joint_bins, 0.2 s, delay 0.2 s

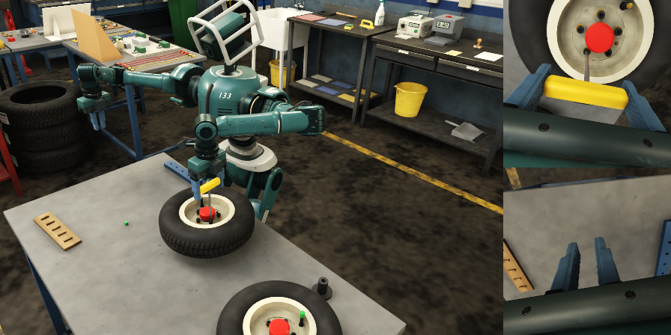R joints 93 64 -70 106 -82 111 135, 419 -322 243, 0 1 -100, -100 3 0, 20. L joints 126 55 -117 102 -70 89 130, 444 282 227, 0 0 -100, -100 4 0, 84. Torso joints 410. Base. Camera 1142 1002 922, -66 -53 -53, -63 78 1

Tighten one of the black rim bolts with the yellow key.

128 129 128 128 128 128 128 45 120 129 139 127 125 134 41 174 128 128 128 128
